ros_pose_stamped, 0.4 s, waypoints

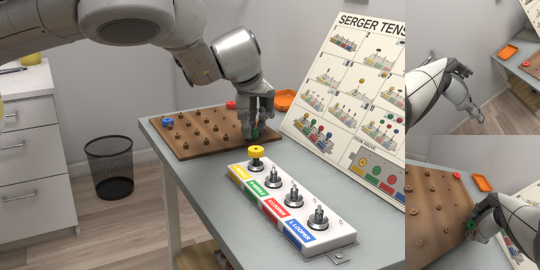R 676 -100 847, 0 0 -100, 70 72 -1, 24, tips 15 28 134, 26 67 135, 6 70 135, -11 44 71. L 584 339 1087, 0 0 -100, -100 0 0, 104, tips 9 10 133, 25 -112 135, 6 -113 135, -11 -113 131. Base. Camera 381 -900 1222, 20 89 -41, 97 -24 -4
right_pose: {position: {x: 0.6759, y: -0.1004, z: 0.8467}, orientation: {x: -0.375, y: -0.927, z: 0.003, w: 0.000}}
right_gripper: {position: 0.0243}
right_thumb: {thumb_x: 0.0148, thumb_y: 0.0278, thumb_z: 0.1341}
right_index: {index_x: 0.0256, index_y: 0.0667, index_z: 0.1352}
right_middle: {middle_x: 0.0065, middle_y: 0.0699, middle_z: 0.1353}
right_ring: {ring_x: -0.0107, ring_y: 0.0436, ring_z: 0.0712}
left_pose: {position: {x: 0.5839, y: 0.3389, z: 1.0867}, orientation: {x: 0.707, y: -0.707, z: 0.000, w: 0.002}}
left_gripper: {position: 0.1037}
left_thumb: {thumb_x: 0.0088, thumb_y: 0.0100, thumb_z: 0.1331}
left_index: {index_x: 0.0249, index_y: -0.1124, index_z: 0.1349}
left_middle: {middle_x: 0.0065, middle_y: -0.1126, middle_z: 0.1353}
left_ring: {ring_x: -0.0113, ring_y: -0.1133, ring_z: 0.1313}
base: {forward: 0.0000, left: 0.0000, turn_left: 0.000}

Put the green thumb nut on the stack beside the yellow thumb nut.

right_pose: {position: {x: 0.6759, y: -0.1004, z: 0.8607}, orientation: {x: -0.381, y: -0.924, z: -0.002, w: 0.001}}
right_gripper: {position: 0.0077}
right_thumb: {thumb_x: 0.0157, thumb_y: 0.0353, thumb_z: 0.1331}
right_index: {index_x: 0.0247, index_y: 0.0646, index_z: 0.1346}
right_middle: {middle_x: 0.0065, middle_y: 0.0656, middle_z: 0.1345}
right_ring: {ring_x: -0.0107, ring_y: 0.0437, ring_z: 0.0659}
left_pose: {position: {x: 0.5839, y: 0.3386, z: 1.0866}, orientation: {x: 0.707, y: -0.707, z: 0.000, w: 0.001}}
base: {forward: 0.0001, left: -0.0001, turn_left: 0.000}
